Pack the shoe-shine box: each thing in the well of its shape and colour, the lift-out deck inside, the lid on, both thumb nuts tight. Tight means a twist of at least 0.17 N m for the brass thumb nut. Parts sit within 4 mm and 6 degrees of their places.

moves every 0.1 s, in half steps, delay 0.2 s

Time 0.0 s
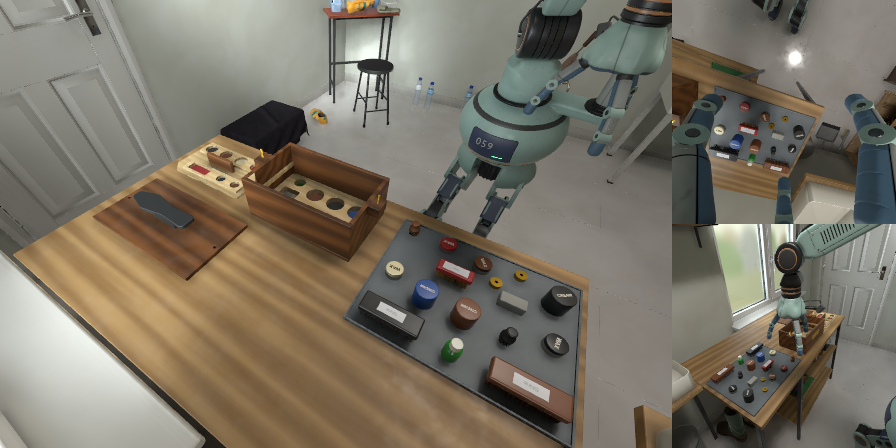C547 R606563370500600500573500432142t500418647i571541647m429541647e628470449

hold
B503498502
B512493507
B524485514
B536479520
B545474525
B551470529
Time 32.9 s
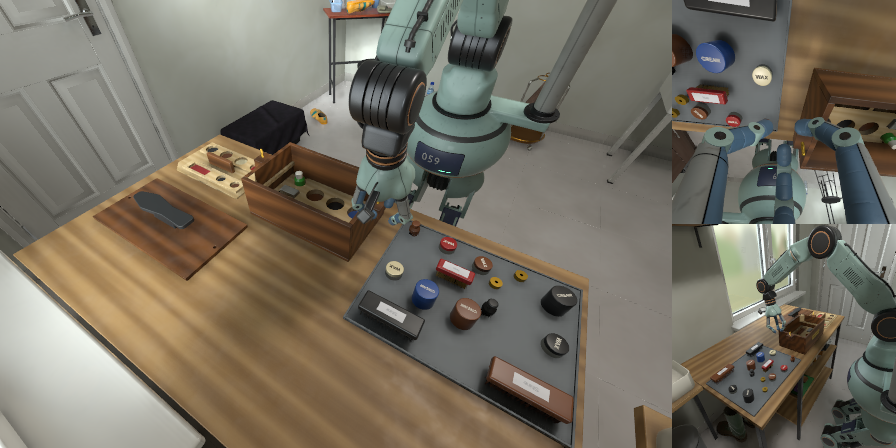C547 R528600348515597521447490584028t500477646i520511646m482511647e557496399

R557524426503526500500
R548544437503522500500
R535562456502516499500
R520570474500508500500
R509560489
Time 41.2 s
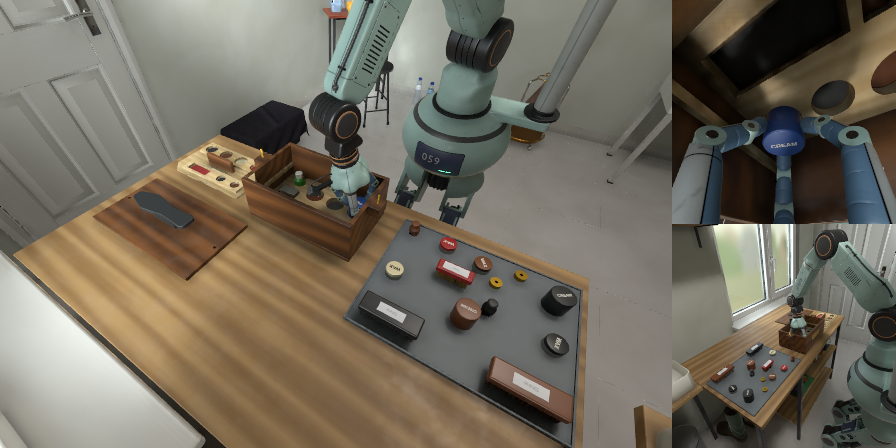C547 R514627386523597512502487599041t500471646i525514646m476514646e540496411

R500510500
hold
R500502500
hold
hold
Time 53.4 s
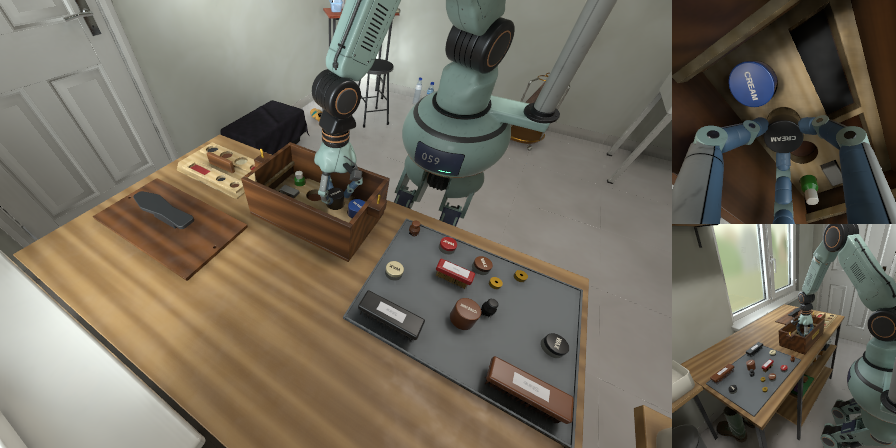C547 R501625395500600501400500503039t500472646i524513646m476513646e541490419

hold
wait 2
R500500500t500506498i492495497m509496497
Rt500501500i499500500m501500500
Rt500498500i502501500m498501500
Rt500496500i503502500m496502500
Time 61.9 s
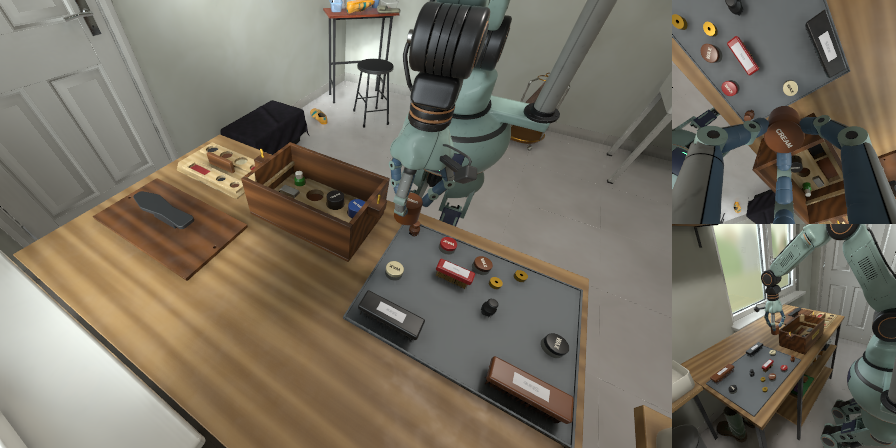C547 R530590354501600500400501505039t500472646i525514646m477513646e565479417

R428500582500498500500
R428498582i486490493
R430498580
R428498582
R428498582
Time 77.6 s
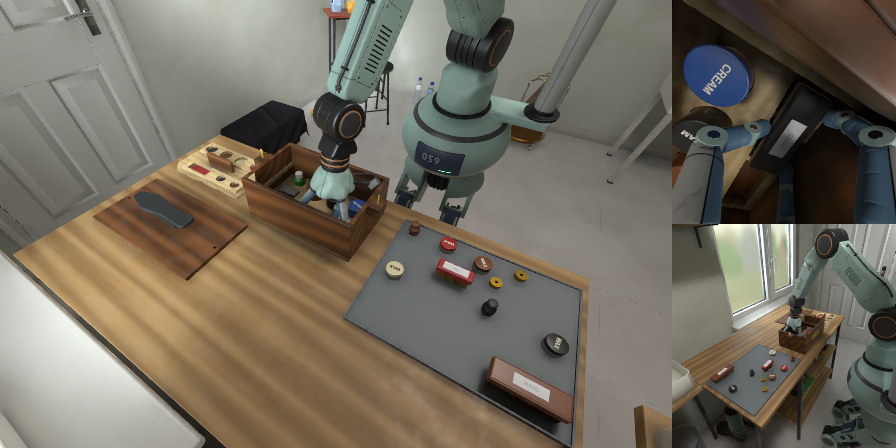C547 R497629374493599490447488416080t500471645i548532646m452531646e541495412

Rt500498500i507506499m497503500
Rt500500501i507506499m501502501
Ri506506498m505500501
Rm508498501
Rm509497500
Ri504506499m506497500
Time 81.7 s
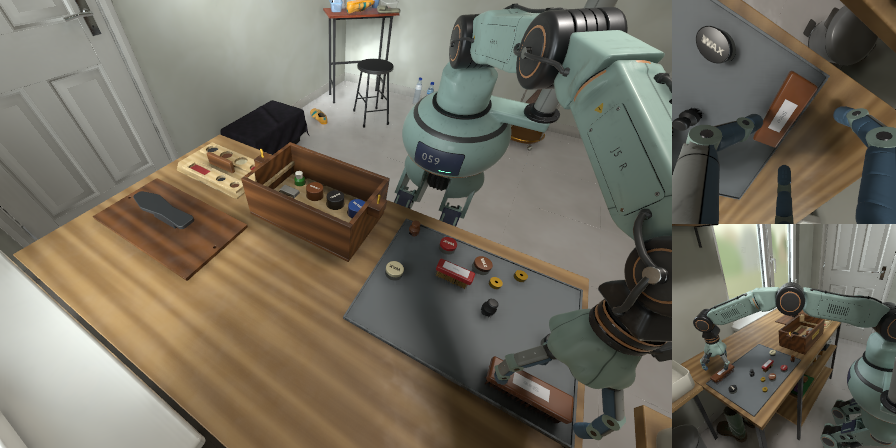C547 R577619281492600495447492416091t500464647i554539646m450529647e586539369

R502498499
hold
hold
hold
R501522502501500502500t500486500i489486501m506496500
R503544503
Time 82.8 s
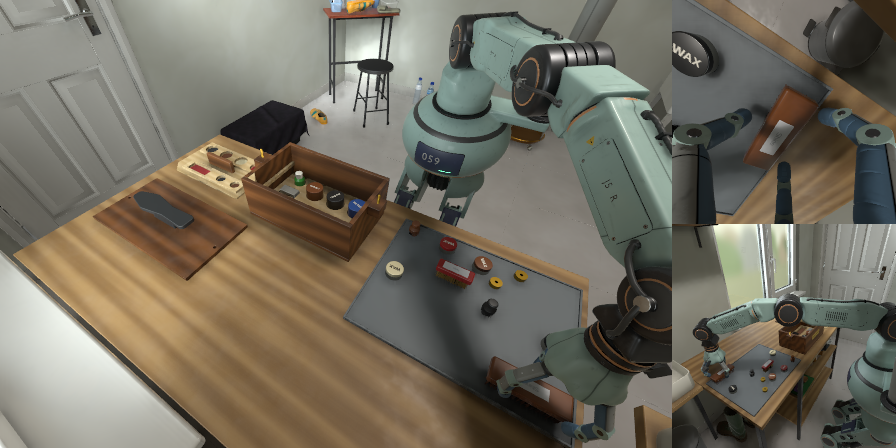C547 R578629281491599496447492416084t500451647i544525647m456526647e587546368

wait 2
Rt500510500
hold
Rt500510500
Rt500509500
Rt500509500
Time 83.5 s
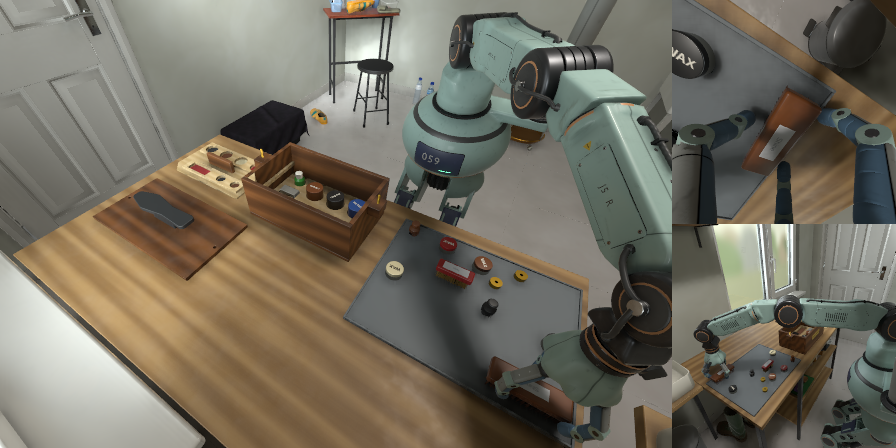C547 R578630281491599495447491416078t500459647i543525647m456525647e587546368

Rt500509500
R500502500t500508500
Rt500507499
Rt500510498
Rt500512497
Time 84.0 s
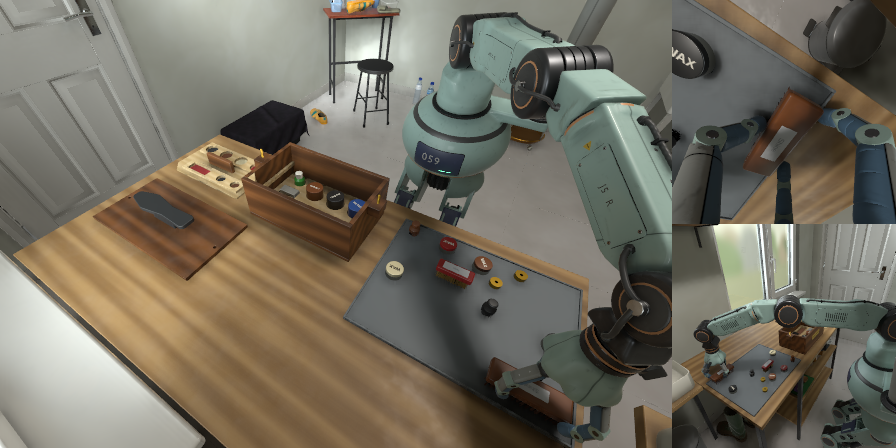C547 R578630281491599495447491416071t500470648i543526647m456526647e587546368

Rt500512496
Rt500512495
R500496500t500510495
R500476500t500508496
R500450500
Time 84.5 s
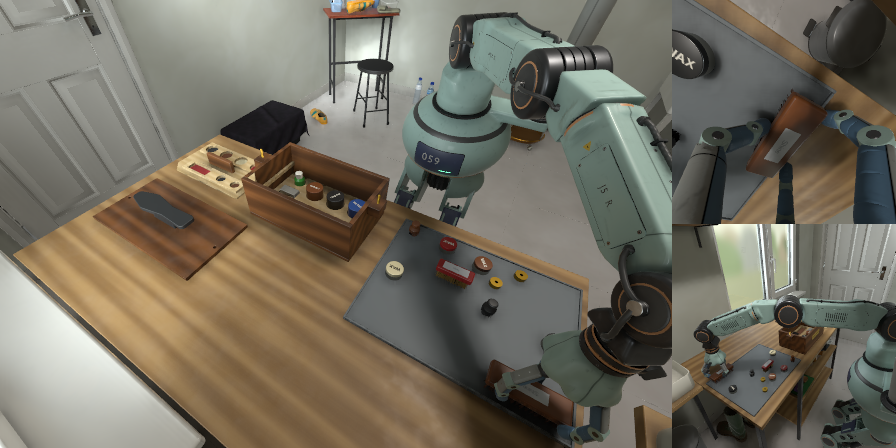C547 R578630281491599495447491416070t500475646i543529647m456529647e587546368

R495422504
R488406513
R468408533501500502500
R450424552
R436450567
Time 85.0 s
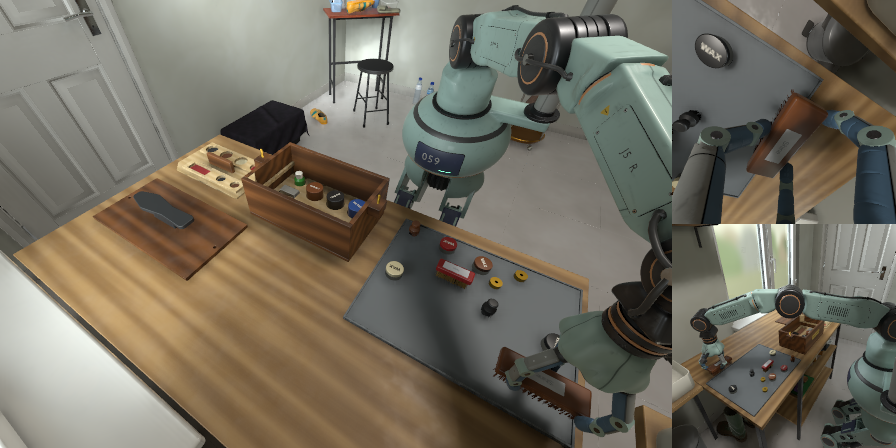C547 R576612283491599495447491416070t500475646i543530647m456529647e585529372

R427470575500500500500
R423484579
R423488579501500502500
R424490577
R424488577500500503500
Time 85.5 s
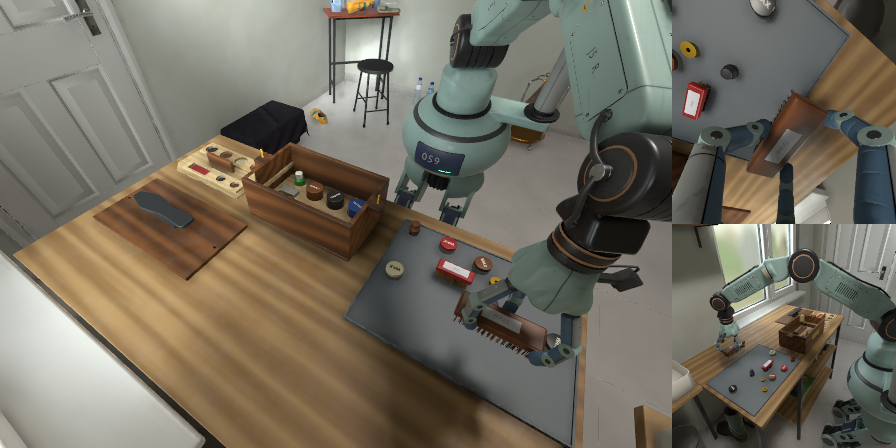C547 R558602302490599494447490416070t500475646i543530647m456529647e575504386

R424488580
R425488579501500502500
R423490579
R424490577
R424488577501500502500
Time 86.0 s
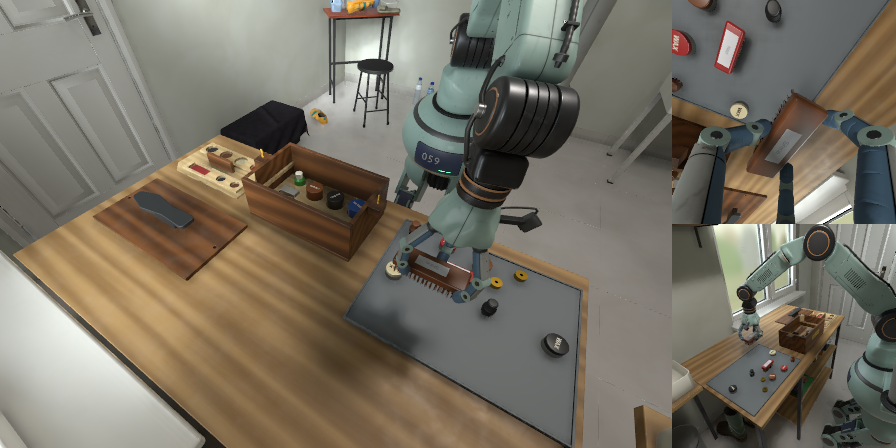C547 R537599323489599494448489416070t500475646i543530647m456529647e567491399

R424488577
R423490579501500502500
R424490577
R424488577501500502500
R424488577
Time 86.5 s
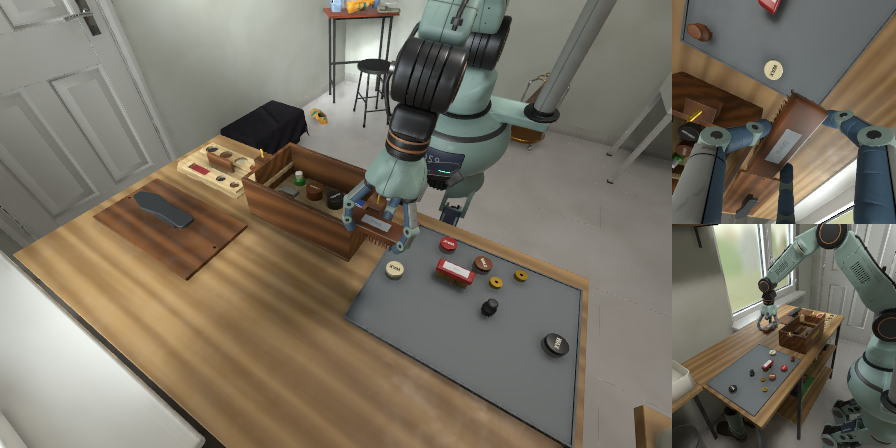C547 R517597345488599494448489415070t500475646i543530647m456529647e560484411

R423490579500500503500
R424490577
R424488577
R423490579503500503500
R424494577
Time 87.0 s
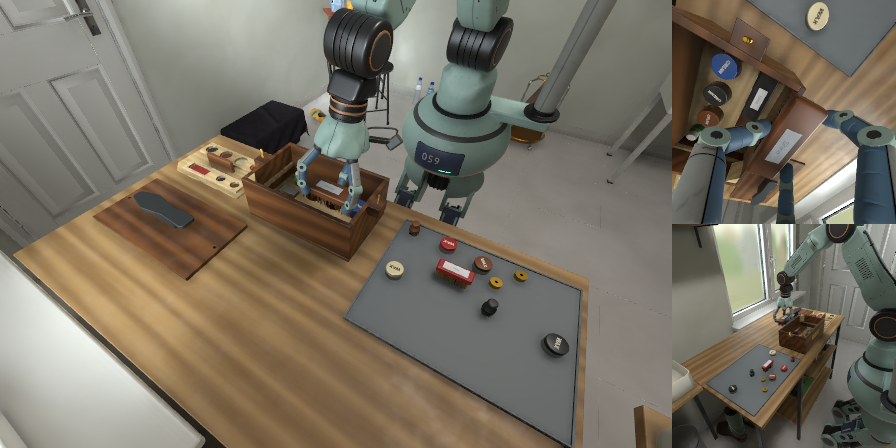C547 R496593366487599493448488415070t500475646i543530647m456529647e554481421

R426500576
R433520569
R444542557500500503500
R459564538
R479580521
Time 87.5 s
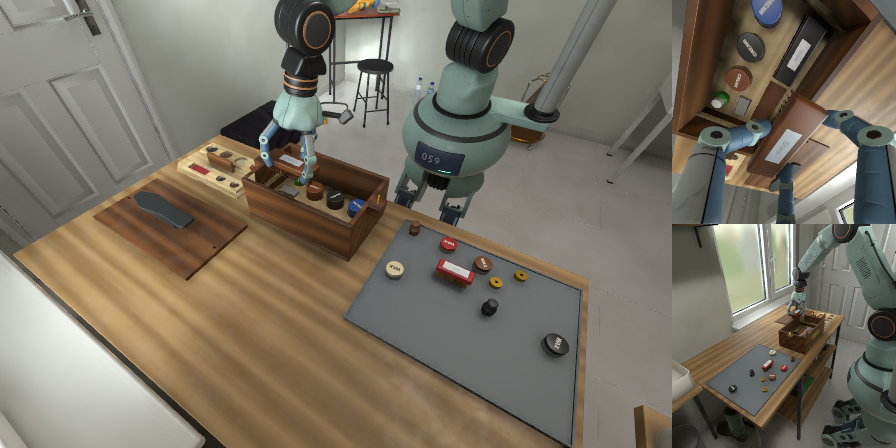C547 R476595386486599494448488415070t500475646i543530647m456529647e545484426

R491586508
R498584501
R502568499
R501548502
R501524502
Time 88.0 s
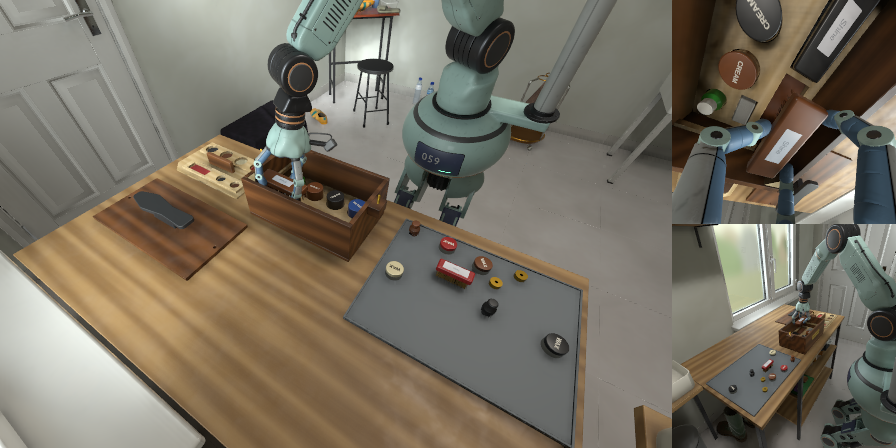C547 R472617390485599494449487415070t500475646i543530647m456529647e535494421

R500508500
hold
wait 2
R500502500
R500508500499500498500
R500510500
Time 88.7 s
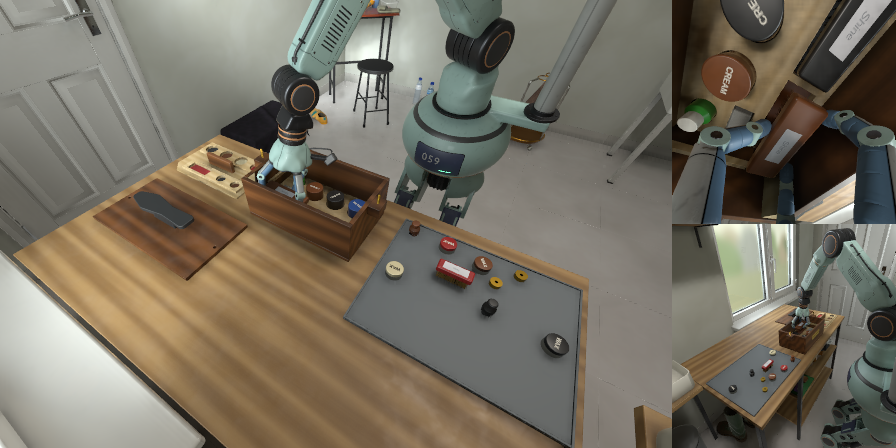C547 R472622390485599494449487415070t500475646i543530647m456529647e533496420

R498510501499502498500
R498510501
R500512500499500498500
R500512500
R500510500
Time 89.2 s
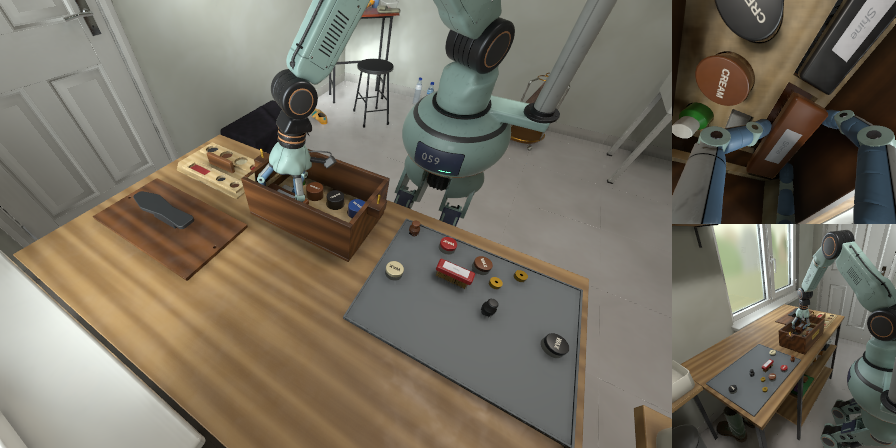C547 R472624390486599493448487416070t500475646i543530647m456529647e532497420

R499510498
R500510500
R500512500
R500512500
R500508500
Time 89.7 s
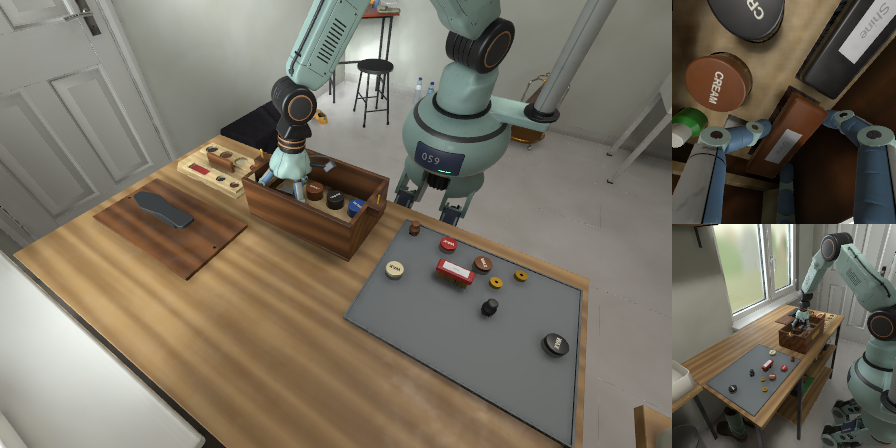C547 R472628390486599493448487416070t500475646i543530647m456529647e530499419

hold
hold
Rt500493500i509505500m492505500
Rt500494499m491505499
Ri509505499m491505499
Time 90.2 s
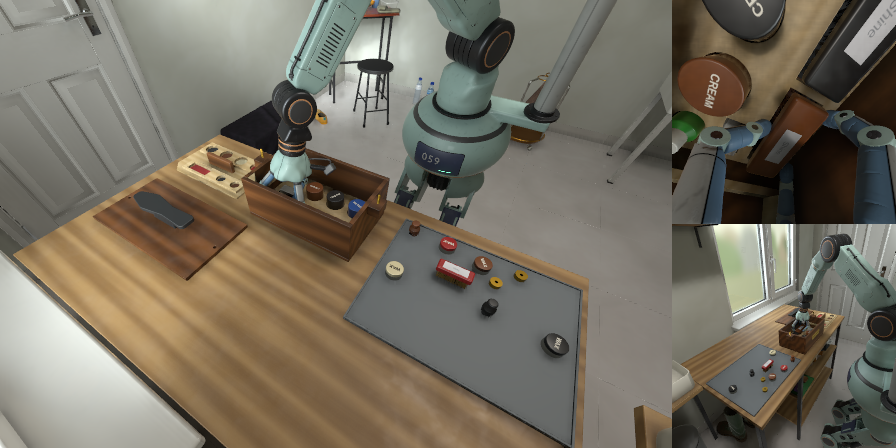C547 R472629390487599493448487416073t500474645i545530647m455530647e530500419

Rt500495500i508505498m494503499
R499500498t500497501i508506499m495503500
Rt500499501i507506498m496502500
Ri505506499m497502500
Rt500501501i503506499m498501500
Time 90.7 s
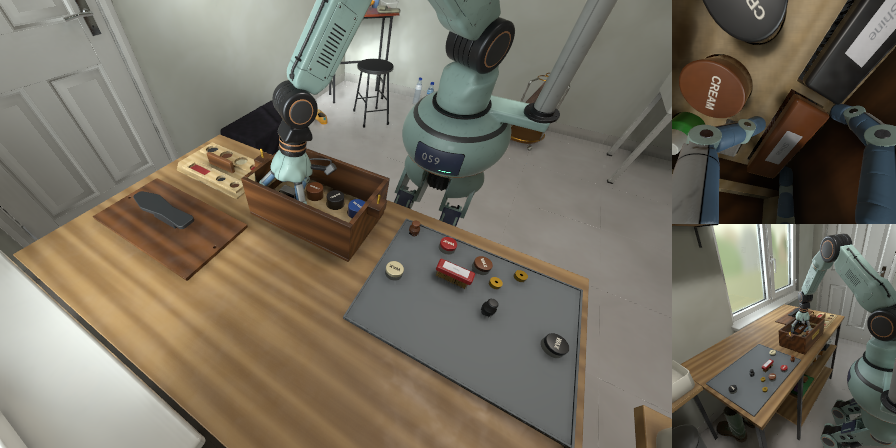C547 R472629390487599493448487415091t500468645i557536646m448534647e530500419

Ri501506500m499500500
Rt500501501i498506500m501500500
hold
Rt500499500i497499500m502499500
R497498497t500499499i496499500
R495480497498504501500t500498498i495499500
R495454497t500499499i495501500
R496426498i497505499m499501499
R496406498i501508499m497503499
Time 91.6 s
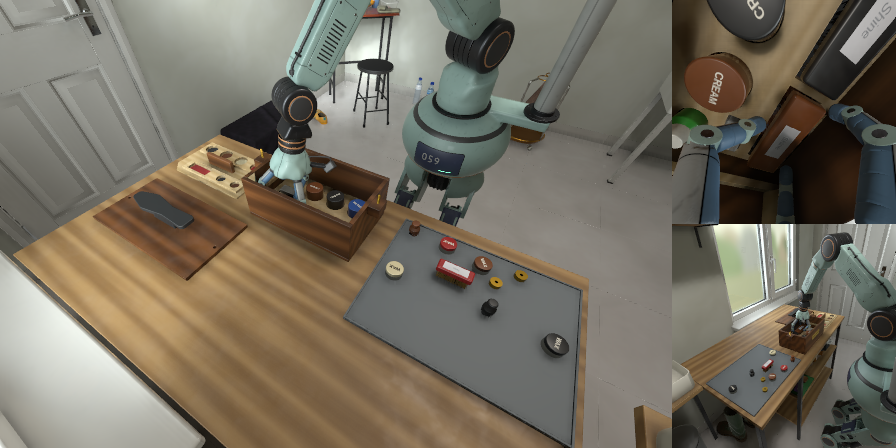C547 R472624390486599493448487416085t500467645i552532647m451532647e532497420

R494396502t500501501i505510498m496504498
R488398508499502498500i505511498m497503499
R470410524i506510498m500500501
R462438533t500499501i504500500m500498501
R476472521i502493501m500497501
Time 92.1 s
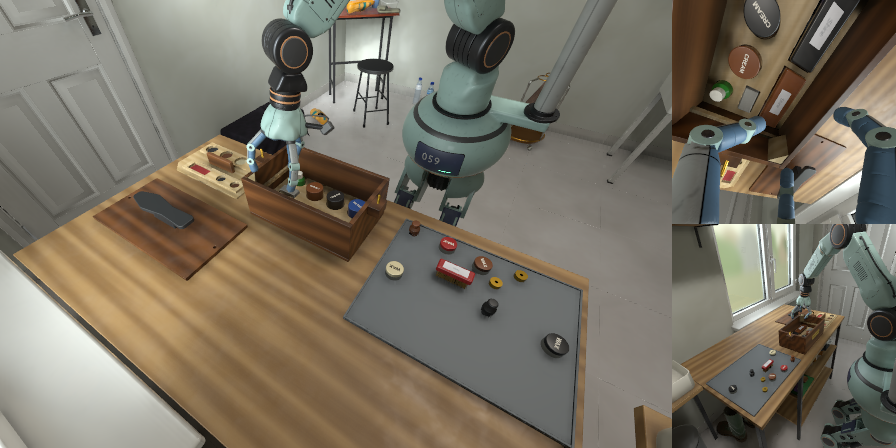C547 R468599393486599492447486416093t500468646i555542645m448535646e540486428

Ri500492501m499497500
Rt500499500i499494501
R500500500t500502500i498495501m501498500
R486502512t500505500i489492501m509493500
R470506526m510494500
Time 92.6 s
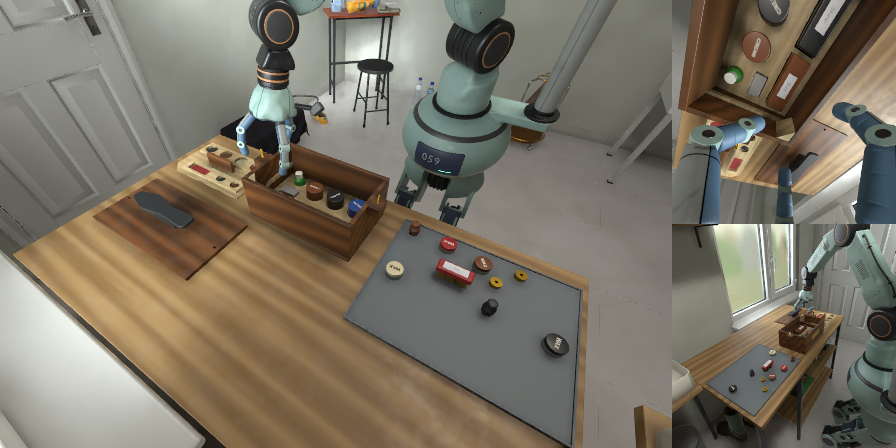C547 R465595395486599492447486416091t500467646i557534646m447531647e540485429

R449512545502500499500t500505500i490494500m510494500
R432514559503500497500i491494500m510494500
R423516567i490494500m510494500
R419516571502500499500i490494500m510494500
R420516573502500499500i489494500m511494500
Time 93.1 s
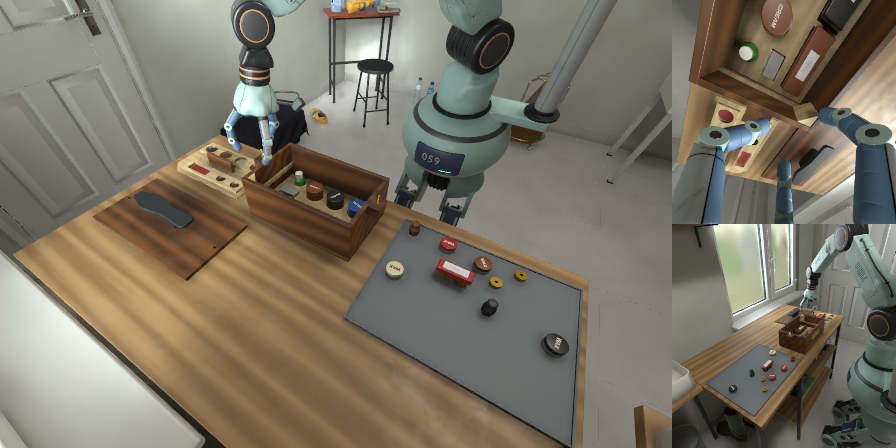C547 R451598408488599493447488416062t500474646i542524647m462522647e530492433

R420518573502500499500i489494500m511494500
R420518570503498497500i489494500m510494500
R420516570i490494499m505497499
R419520571502500499500i495497499m503498499
R420524570502500499500t500502500m503498499
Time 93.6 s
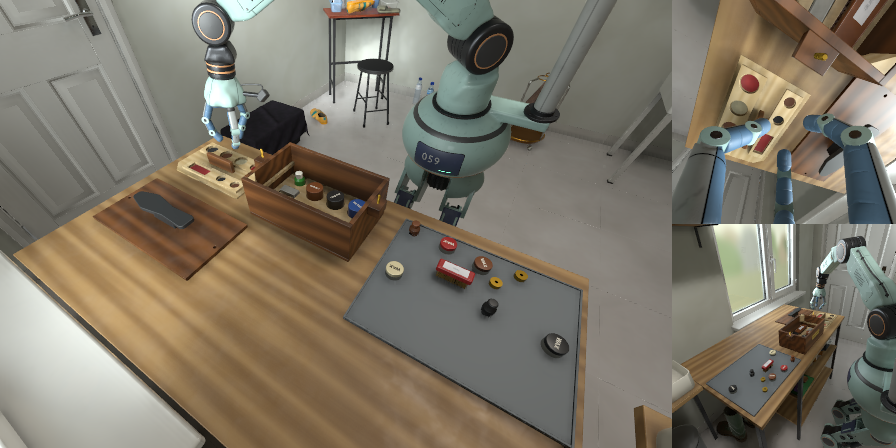C547 R430603427491599495447491415040t500474646i526515647m476514647e515507441

R434540558t500505498i495497498m506496498
R452558542503500500500t500501500i499499500m501500500
R473560524t500498501m499501501
R488550511t500497501
R496528501m498501501
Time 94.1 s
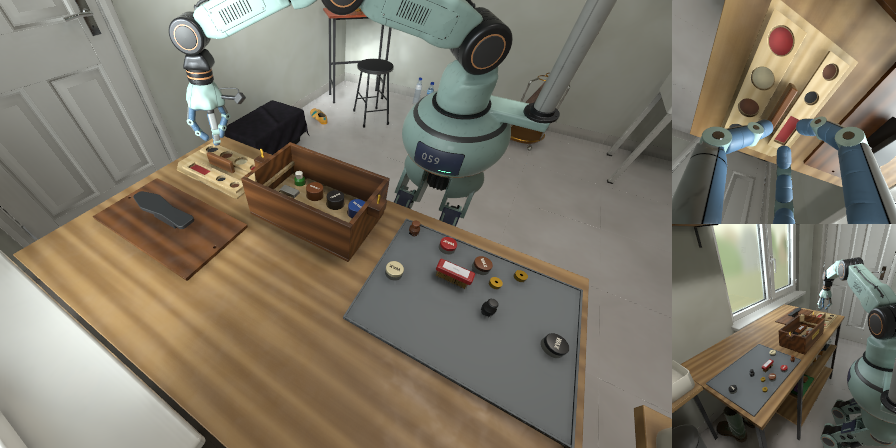C547 R414615441493600496447493415033t500476646i522513646m479512646e502529449

R499512498
hold
R502500499
hold
R500500500
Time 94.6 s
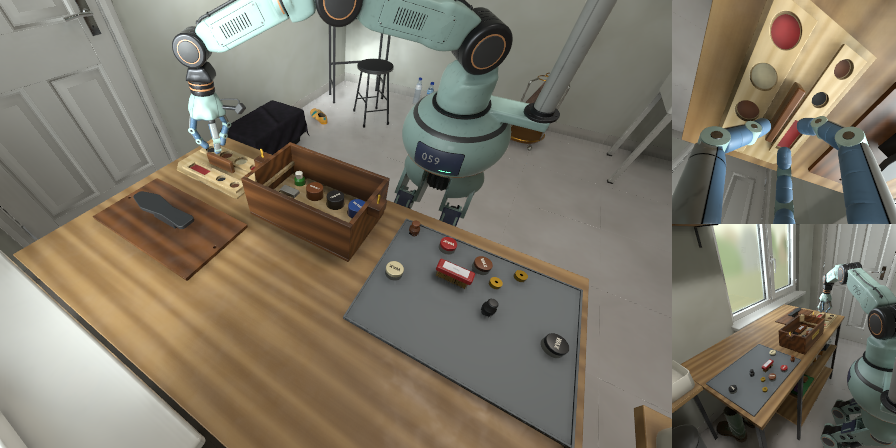C547 R414618442492600496447493415036t500474647i522513646m478513647e502531449

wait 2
R500514500
R501528502
R501540502
R500542500497500500500
R500536500
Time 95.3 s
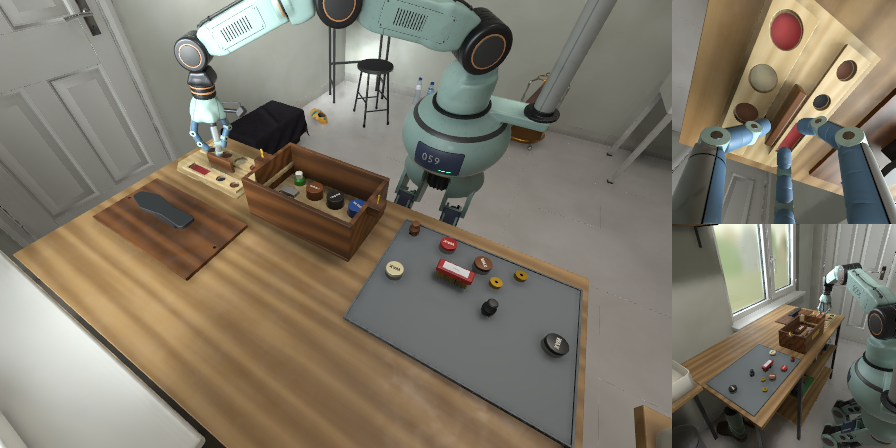C547 R414622442492600496447493415036t500474647i522513646m478513647e501533449

R500526500
R500514500
R500504500
hold
hold
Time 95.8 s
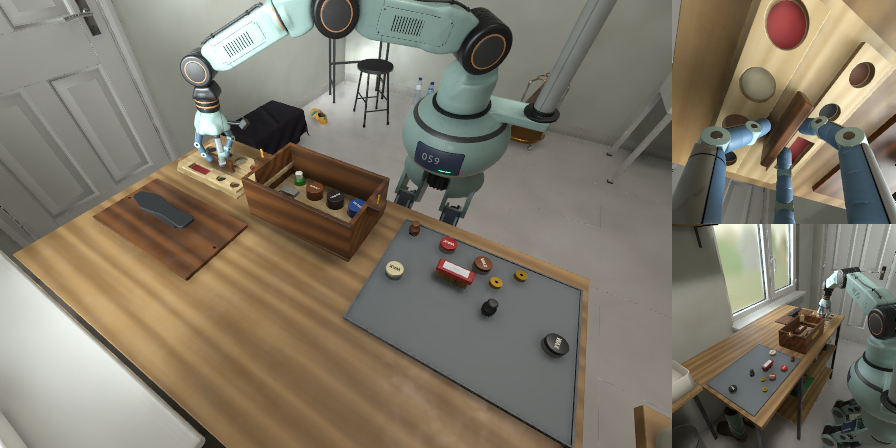C547 R414629442492600495447492415036t500474647i523513646m478513647e500537449

hold
Rt500507502
Rt500509501
Rt500511500
Rt500514496
Rt500515495
Rt500515494
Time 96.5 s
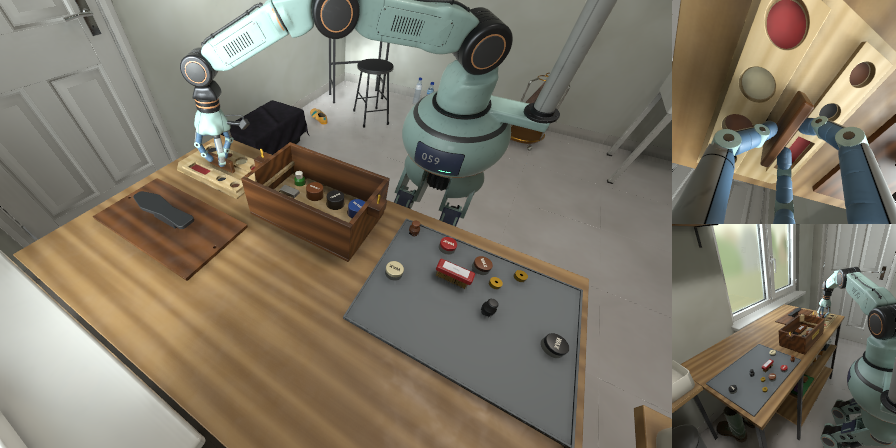C547 R414629442492600495447492415028t500486647i523513646m478513647e500537449

R500500500t500515494
Rt500515493
Rt500515492
Rm500495499
Rt500513493i499494500
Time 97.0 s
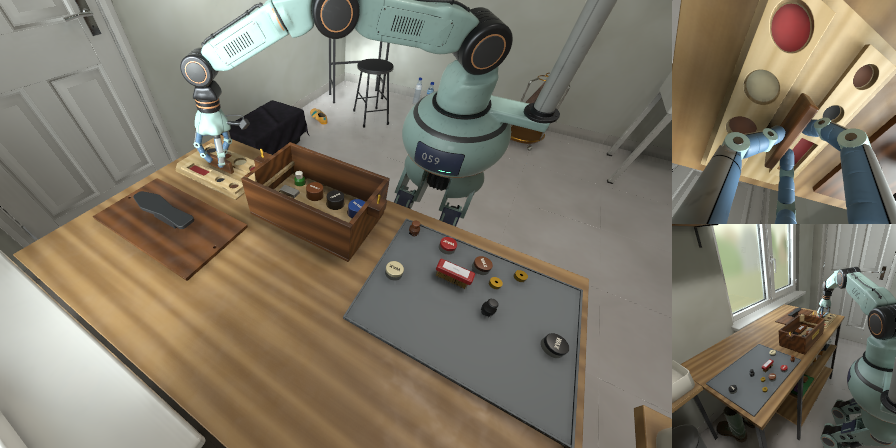C547 R414630442492600495447492415027t500494645i523518647m477518647e500537449

hold
R500496500
R500476500
R500450500
R500420500
R500402500
R500392500
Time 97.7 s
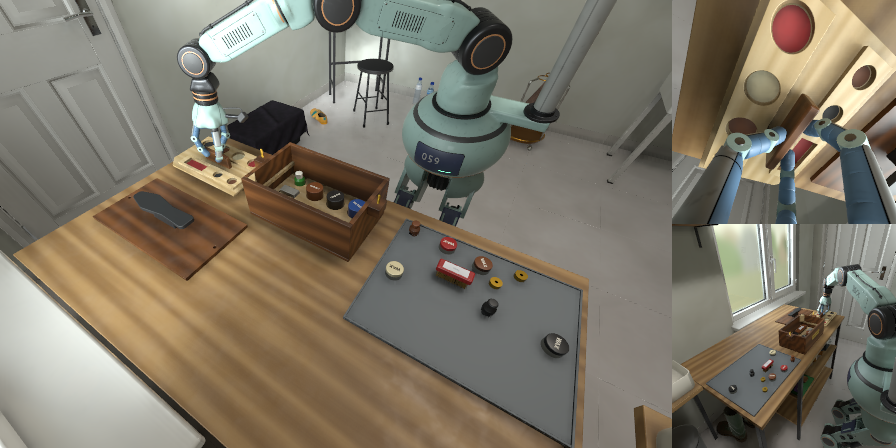C547 R414620442492600495447492415027t500495645i523519648m477519647e502531449

R502390499
R510392494
R526400488
R551416476
R575442464502502499500
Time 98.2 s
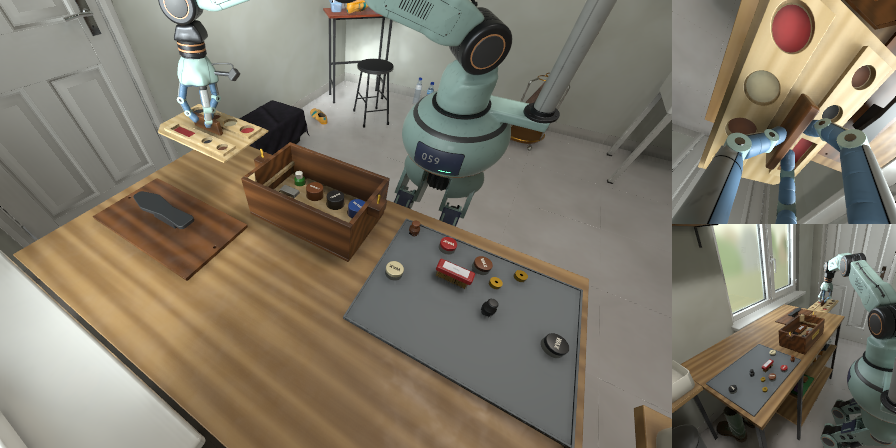C547 R417591440492600495447492415027t500495645i523519648m477519647e508516449

R589468456
R595486454
R597496452
R599498453
R599498453
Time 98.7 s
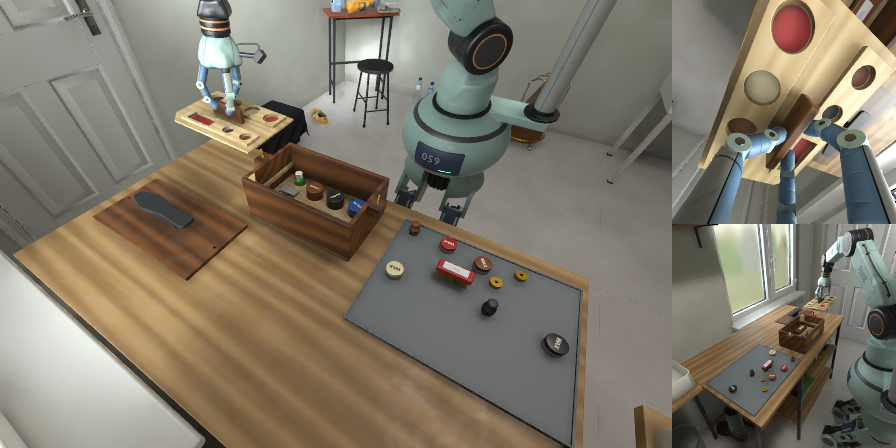C547 R440583429492600496447492416027t500495645i523519648m477519647e526492442

R599498453
R597498452
R597498452
R598498451
R599498453
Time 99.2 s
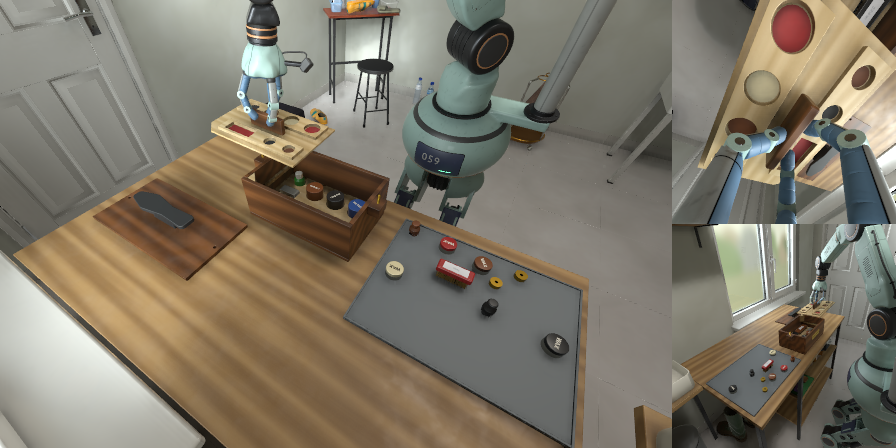C547 R466584416492600496447492416027t500495645i523519648m477519647e545479438

R597500452
R595508454
R577530464
R554550474
R529552485
